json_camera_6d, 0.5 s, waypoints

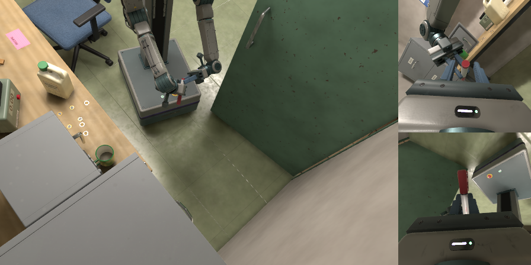R -93 -201 1518, 26 7 96, -95 -17 27, 16. L -81 -255 1523, -75 45 -48, -57 -9 82, 44. Camera 2057, 16 -38 -91
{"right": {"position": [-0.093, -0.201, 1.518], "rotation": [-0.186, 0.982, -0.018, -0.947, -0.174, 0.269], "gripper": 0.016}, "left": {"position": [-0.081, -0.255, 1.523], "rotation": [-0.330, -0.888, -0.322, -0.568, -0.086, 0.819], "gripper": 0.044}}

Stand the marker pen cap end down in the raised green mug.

{"right": {"position": [-0.093, -0.200, 1.518], "rotation": [-0.181, 0.983, -0.018, -0.949, -0.169, 0.267], "gripper": 0.044}, "left": {"position": [-0.082, -0.254, 1.522], "rotation": [-0.323, -0.889, -0.325, -0.567, -0.093, 0.818], "gripper": 0.010}}
